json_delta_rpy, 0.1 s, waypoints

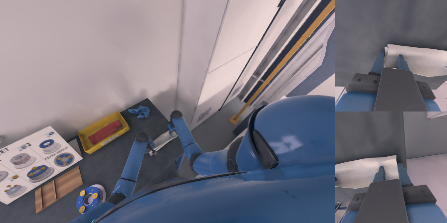R 471 -231 14, -1 7 -100, 24 -97 -7, 38. L 414 -15 14, 2 -7 -100, 25 -97 7, 39. Base. Camera 95 -27 888, 54 -22 -81, -38 -92 0

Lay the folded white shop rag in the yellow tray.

{"right": {"position": {"x": -1.8, "y": 7.6, "z": -4.4}, "rotation": {"roll": 1.7, "pitch": 0.8, "yaw": 0.0}, "grip": 0.25}, "left": {"position": {"x": 2.5, "y": -7.6, "z": -3.2}, "rotation": {"roll": -1.8, "pitch": -0.1, "yaw": 0.5}, "grip": 0.27}, "base": {"forward": -0.6, "left": 0.1, "turn_left": 0.0}}
